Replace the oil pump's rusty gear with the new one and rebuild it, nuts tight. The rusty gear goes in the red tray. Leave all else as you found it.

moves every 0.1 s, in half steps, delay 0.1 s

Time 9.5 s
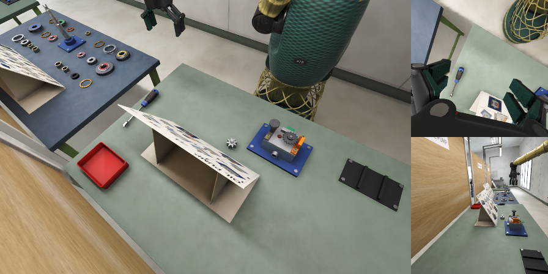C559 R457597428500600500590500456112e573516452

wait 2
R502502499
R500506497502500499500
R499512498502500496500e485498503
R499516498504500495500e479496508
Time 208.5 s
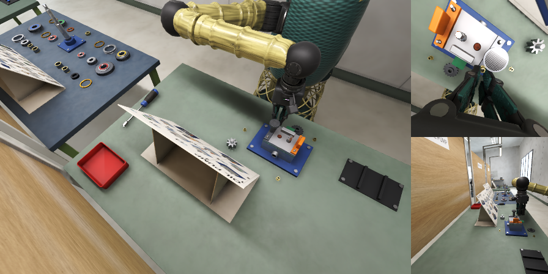C559 R554641354500600500407500538009e468593437

R512488513
R525482531
R542492556e499494506
R551516567
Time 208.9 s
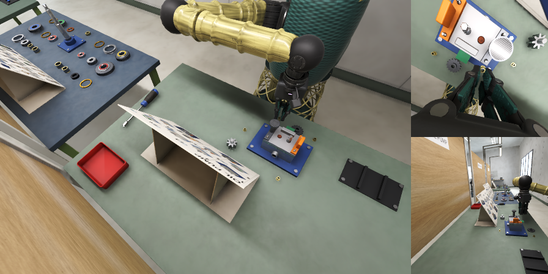C559 R558639359500600500408500538009e468591438

R542554556
R530584538e493530493
R517594520e491546487
R507586510e492544489
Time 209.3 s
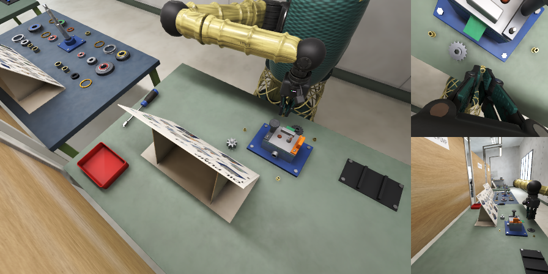C559 R566652369499600500408499538009e467594437

R502560503e495528493
R501536502e498516497
R501516502e499508498
Re499506498
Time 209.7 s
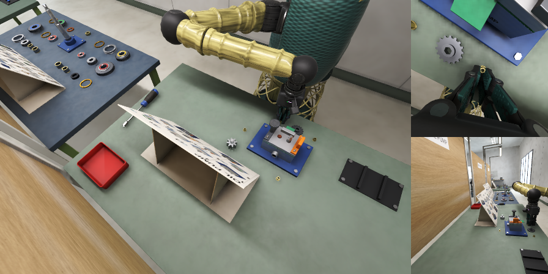C559 R566664370500600500408500538009e466601436

R502502499
hold
R500502500500500500510
hold
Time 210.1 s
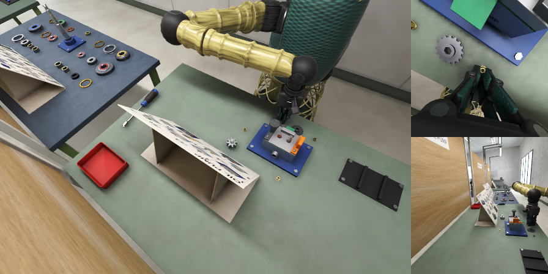C559 R566664370500600500408500538009e466601435

hold
hold
hold
hold
R500478497
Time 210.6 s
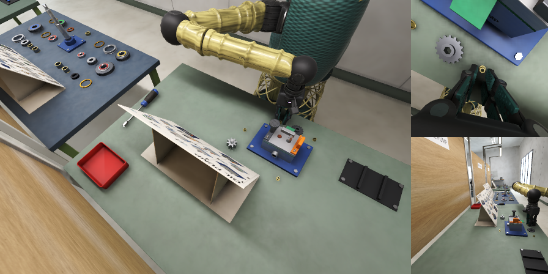C559 R566664370500600500408500538019e466601436

R500450497
R503422493e509462506
R501406487500502500500e514460502
R501402474500506500500e519456499
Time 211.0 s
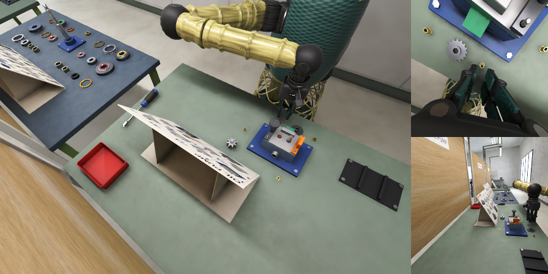C559 R566651369500600500408500538019e467596437

R502406464501508502500e525458490
R502418444501510502500
R502434424500514500500
R502460410500518500500e543480457
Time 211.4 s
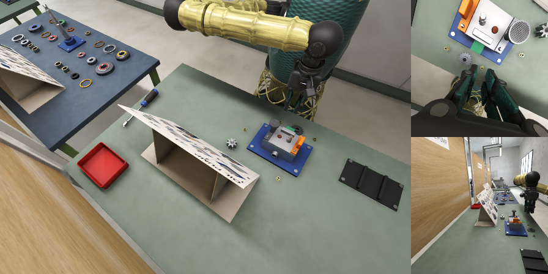C559 R566632359500600500410500544019e472587435

R502482400500518500500e544494449
R501500396500520500500e546500445
R502508400498520501500e546502447
R503516422498516501500e537506459
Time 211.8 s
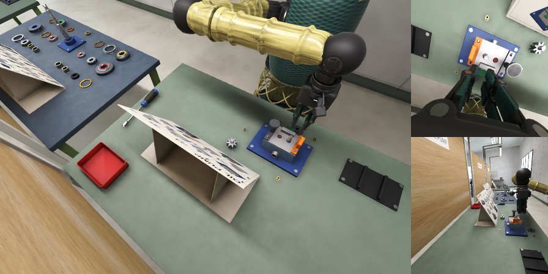C559 R567629338500600502418499557019e482584424

R500522446498510501500e523510471
R499516471
hold
hold
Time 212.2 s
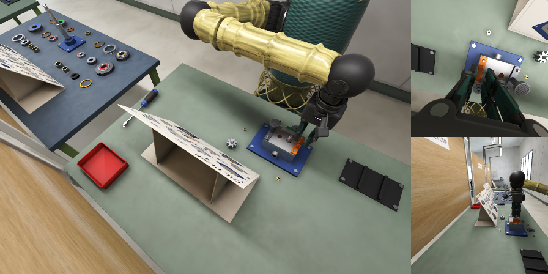C559 R567632328500600502421499562019e488586417

hold
R500520500497500500500
R500540500
R500546500e489526498
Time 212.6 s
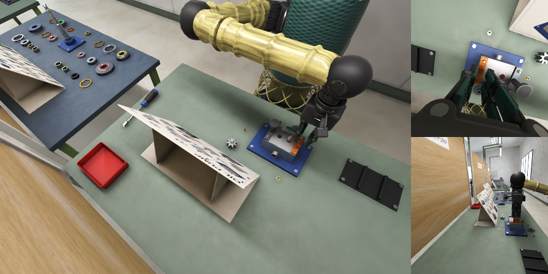C559 R567634328500600500421500562019e488586417

R500538500
R501522502
hold
hold
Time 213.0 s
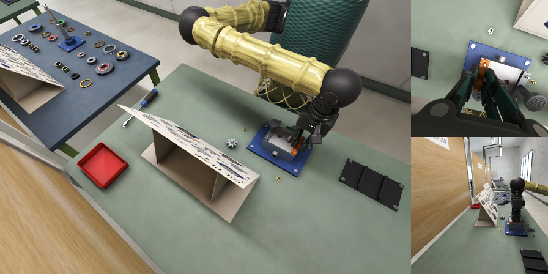C559 R567641328500600500421500562019e486590417

R502500499500500500481
hold
hold
hold
